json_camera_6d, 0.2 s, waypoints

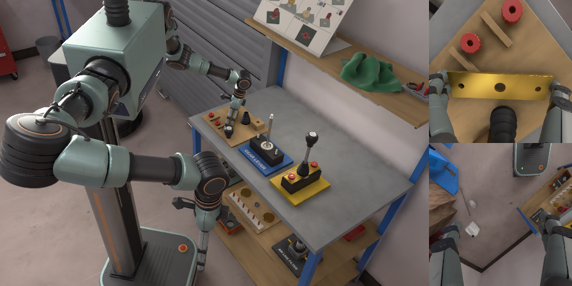R -16 234 886, -2 74 68, 20 -66 72, 126, tips 0 -75 146, 12 74 147, -12 74 147. L 82 -121 1804, -22 71 67, 22 -63 74, 126, tips 0 87 138, 12 -87 138, -12 -87 139. Base. Camera 1152, 2 -74 -68
{"right": {"position": [-0.016, 0.234, 0.886], "rotation": [-0.980, -0.148, 0.133, 0.198, -0.661, 0.724], "gripper": 0.126, "thumb": [0.000, -0.075, 0.146], "index": [0.012, 0.074, 0.147], "middle": [-0.012, 0.074, 0.147]}, "left": {"position": [0.082, -0.121, 1.804], "rotation": [-0.952, -0.306, 0.019, 0.218, -0.631, 0.744], "gripper": 0.126, "thumb": [0.000, 0.087, 0.138], "index": [0.012, -0.087, 0.138], "middle": [-0.012, -0.087, 0.139]}, "base": [0.000, 0.000, 0.000]}

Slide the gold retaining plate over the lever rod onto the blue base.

{"right": {"position": [-0.016, 0.234, 0.886], "rotation": [-0.980, -0.147, 0.134, 0.198, -0.660, 0.724], "gripper": 0.126, "thumb": [0.000, -0.075, 0.146], "index": [0.012, 0.074, 0.147], "middle": [-0.012, 0.074, 0.147]}, "left": {"position": [0.078, -0.121, 1.804], "rotation": [-0.927, -0.287, 0.240, 0.367, -0.576, 0.730], "gripper": 0.126, "thumb": [0.000, 0.079, 0.142], "index": [0.012, -0.079, 0.142], "middle": [-0.012, -0.079, 0.143]}, "base": [0.000, 0.000, -0.001]}
